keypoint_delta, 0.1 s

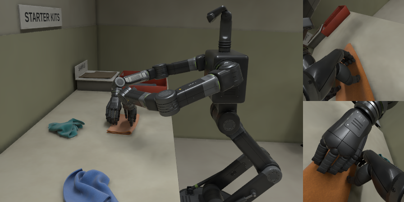R -181 578 1486, 0 100 -3, -11 -2 -99, 48, tips 15 16 124, 20 78 126, 4 79 125, -12 78 121, -27 80 110. L -89 578 1475, 1 100 4, -11 4 -99, 48, tips 15 -15 124, 21 -78 125, 4 -79 125, -13 -79 121, -27 -81 109. Base. Camera 602, 1 29 96, 100 -4 0

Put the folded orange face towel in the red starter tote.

R500506500500501505499500496t500500500i500500500m500500500r500500500l500499500 L500506499501500505500500496t500500500i500500500m500499500r500500500l500499501 B500500500
